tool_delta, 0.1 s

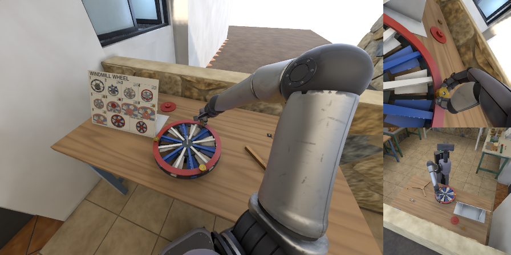R 60 451 473, 0 100 -2, -26 1 97, 17, tips 12 25 104, 20 53 105, 5 55 105, -8 36 47. Base. Head -26 46. Camera 540, 0 72 70, 100 0 0

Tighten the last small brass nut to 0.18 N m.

R499501500499501563485t503526489i499488496m500487495r500500500 B500500500 E500500
